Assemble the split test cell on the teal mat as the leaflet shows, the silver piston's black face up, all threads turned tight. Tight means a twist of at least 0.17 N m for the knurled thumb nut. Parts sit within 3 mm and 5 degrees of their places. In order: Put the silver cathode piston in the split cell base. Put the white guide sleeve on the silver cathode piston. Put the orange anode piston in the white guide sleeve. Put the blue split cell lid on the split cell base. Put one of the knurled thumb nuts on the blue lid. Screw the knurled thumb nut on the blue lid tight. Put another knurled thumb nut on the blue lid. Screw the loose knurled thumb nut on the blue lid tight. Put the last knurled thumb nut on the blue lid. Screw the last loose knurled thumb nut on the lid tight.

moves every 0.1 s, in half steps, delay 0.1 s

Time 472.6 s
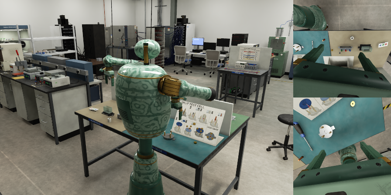C518 R554672656500600500559500419110e603609603 L415628737500600500441500580110e486587740

hold
B500501500
B499503501
B499505501
L497500500 B498508502
B497511503
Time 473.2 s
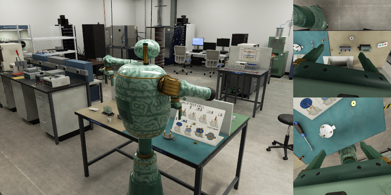C518 R553672657500600500559500420110e602609604 L414628737500600501440500580110e485587741

B497514503
B496517504
B495520505
B494522505
B494524506
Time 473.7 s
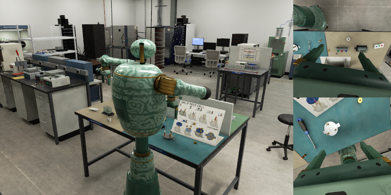C518 R546673663500600500561500420110e596609610 L405628742500600500439500579110e477587746

R499498499 B494527507
B493529507
B492531507
B492534508
B492535509
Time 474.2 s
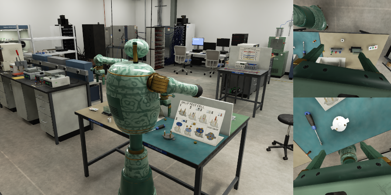C518 R532672674500600500562500422110e585609622 L390628749500600500437500578110e462587755

B491536509
B490538509
B490540509
B490540510
B490542510
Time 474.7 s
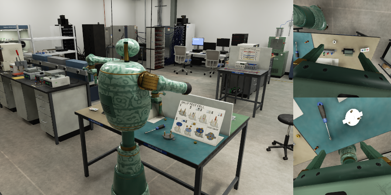C518 R514672688500600500565500424110e569609638 L370628758500600500435500576110e442587766

B490542510
B489544510
B489544511
B489544511
B489544511
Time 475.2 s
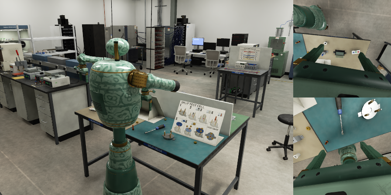C518 R494672703500600500568500427110e550609655 L347628768500600500432500573110e419587779

B489544510
B490543510
B490543511
B490542511
B490542510
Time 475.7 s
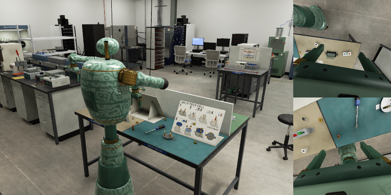C518 R472672718500600500571500429110e531609672 L323628777500600500429500570110e394587790

B490540509
B490540509
B490538509
B491536509
B492535509
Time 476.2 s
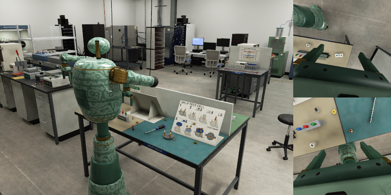C518 R452672731500600500573500432110e512609687 L300629785500600500427500568110e371587800

B492533508
B492530507
B493528507
B494526506
B494524506
